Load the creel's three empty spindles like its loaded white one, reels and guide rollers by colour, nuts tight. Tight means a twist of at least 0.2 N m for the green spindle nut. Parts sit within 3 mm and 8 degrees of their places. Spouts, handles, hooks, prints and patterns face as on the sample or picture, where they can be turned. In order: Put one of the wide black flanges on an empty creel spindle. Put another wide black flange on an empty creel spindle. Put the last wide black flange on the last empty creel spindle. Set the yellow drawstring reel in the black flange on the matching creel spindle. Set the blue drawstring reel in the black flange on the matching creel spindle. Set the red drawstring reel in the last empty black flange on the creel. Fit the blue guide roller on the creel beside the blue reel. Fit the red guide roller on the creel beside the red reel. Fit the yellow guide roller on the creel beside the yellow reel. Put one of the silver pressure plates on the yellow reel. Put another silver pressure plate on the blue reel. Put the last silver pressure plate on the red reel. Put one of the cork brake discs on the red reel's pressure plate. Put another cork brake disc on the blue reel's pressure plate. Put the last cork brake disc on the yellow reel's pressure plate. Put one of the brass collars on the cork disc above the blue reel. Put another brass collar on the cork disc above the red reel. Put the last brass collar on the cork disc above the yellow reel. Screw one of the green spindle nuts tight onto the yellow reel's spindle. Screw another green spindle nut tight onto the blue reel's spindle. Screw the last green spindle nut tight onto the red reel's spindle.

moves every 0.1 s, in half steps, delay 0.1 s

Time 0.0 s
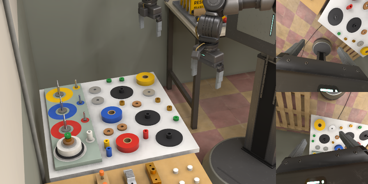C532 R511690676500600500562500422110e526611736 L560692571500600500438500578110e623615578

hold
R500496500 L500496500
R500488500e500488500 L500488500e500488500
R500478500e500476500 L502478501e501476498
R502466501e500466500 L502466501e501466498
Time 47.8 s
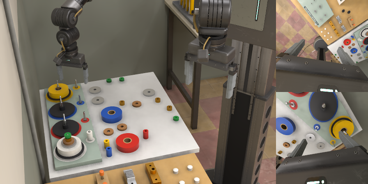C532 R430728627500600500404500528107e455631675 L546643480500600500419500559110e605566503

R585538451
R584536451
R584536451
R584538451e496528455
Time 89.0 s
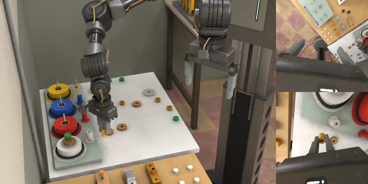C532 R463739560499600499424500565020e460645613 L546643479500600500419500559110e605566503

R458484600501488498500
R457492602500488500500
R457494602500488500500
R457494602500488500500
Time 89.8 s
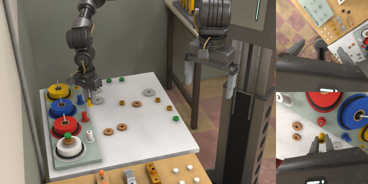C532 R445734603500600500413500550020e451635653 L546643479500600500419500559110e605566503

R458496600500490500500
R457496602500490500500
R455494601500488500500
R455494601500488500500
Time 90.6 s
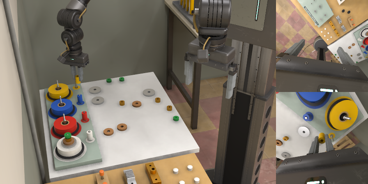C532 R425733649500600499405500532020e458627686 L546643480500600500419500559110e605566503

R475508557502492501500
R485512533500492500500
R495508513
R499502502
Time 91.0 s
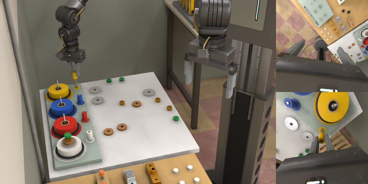C532 R422735658500600500404500527020e459627688 L546643480500600500419500559110e605566503

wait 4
R501500498
hold
hold
hold
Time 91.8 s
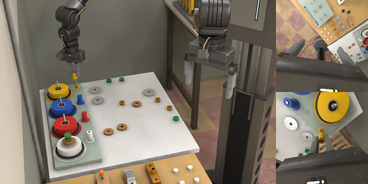C532 R422735658500600500404500527020e459627688 L546643479500600500419500559110e605566503

R503504499
R503508499
R500518500
R500530500
R500540500
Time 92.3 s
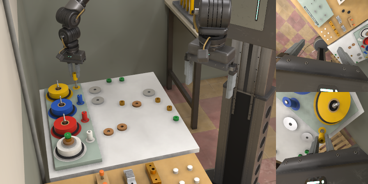C532 R422738658500600500404500527021e459629686 L546643480500600500419500559110e605566503

R500544500e492516476
R500534500
R500520500
hold
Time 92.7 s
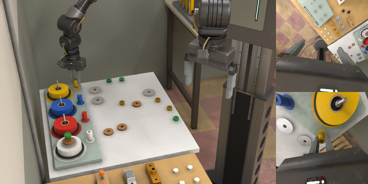C532 R422746658500600500404500528020e457632682 L546643480500600500419500559110e605566503

R500502500
hold
hold
R500500500500500500511
hold
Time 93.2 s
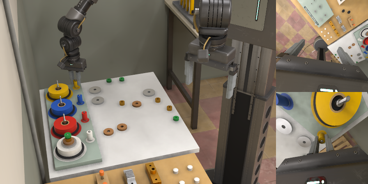C532 R422747658500600500404500527020e457632682 L546643479500600500419500559110e605566503

hold
hold
hold
hold
R500484500500500500540
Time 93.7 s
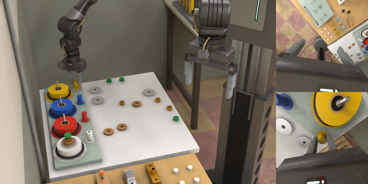C532 R422747658500600500404500527031e457632682 L546643479500600500419500559110e605566503

R500462500500500500540
R500436500500500500530
R507422499
R525422499
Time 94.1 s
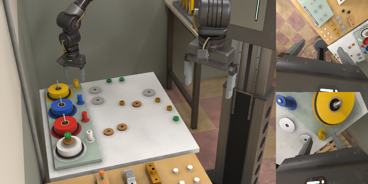C532 R422737658500600500404500527071e459626688 L546643479500600500419500559110e605566503

R549438500
R572476501
R584514498
R574550500
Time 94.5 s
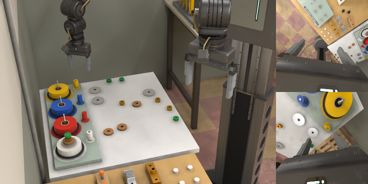C532 R434728658500600500404500527074e464622697 L546643480500600500419500559110e605566503

R555570499
R530580498
R512576499
R503558499
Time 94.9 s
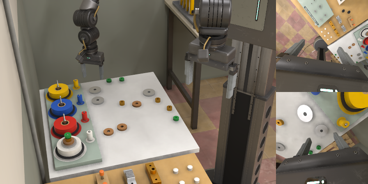C532 R444743657500600500404500528074e461627692 L546643479500600500419500559110e605566503

R502536501
R502516501
hold
hold
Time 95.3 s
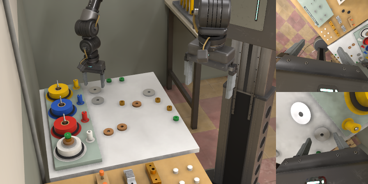C532 R444750658500600500404500528074e460630690 L546643479500600500419500559110e605566503

R500500500
hold
hold
R500516500
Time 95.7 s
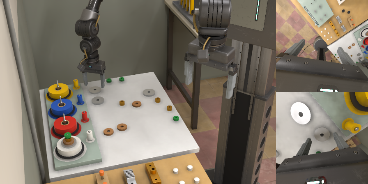C532 R444750658500600500404500528074e460630690 L546643479500600500419500559110e605566503

R500530500
R500532500
R500524500
R502512501
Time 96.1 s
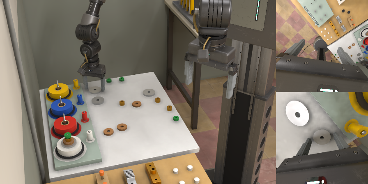C532 R444756658500600500404500527074e459633686 L546643479500600500419500559110e605566503

hold
R500500500
R500500500500500500475
hold
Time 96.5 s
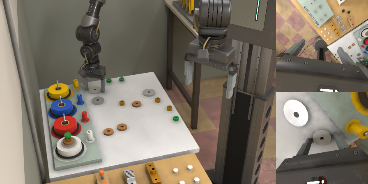C532 R444757658500600500404500528074e459634686 L546643480500600500419500559110e605566503

hold
hold
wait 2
R500498500500500500493
R500498500500500500504
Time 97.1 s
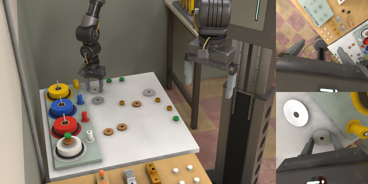C532 R444757658500600500404500527055e459634686 L546643479500600500419500559110e605566503

hold
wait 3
R500480500
R500458500
R502430501
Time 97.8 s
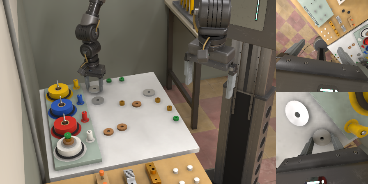C532 R443752658500600500404500528055e460631688 L546643479500600500419500559110e605566503

R496412498
R471412487
R444426478
R422450469
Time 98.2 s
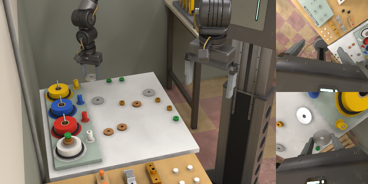C532 R438735655500600500404500527055e462624694 L547643480500600500419500559110e605566503

R407468462e475506452
R402478459e469508433
R403482462
R413490464
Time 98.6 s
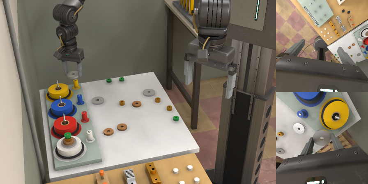C532 R417729647501600500404501527055e456626681 L546643479500600500419500559110e605565503

R423494470
R446502479
R470508489
R487508495
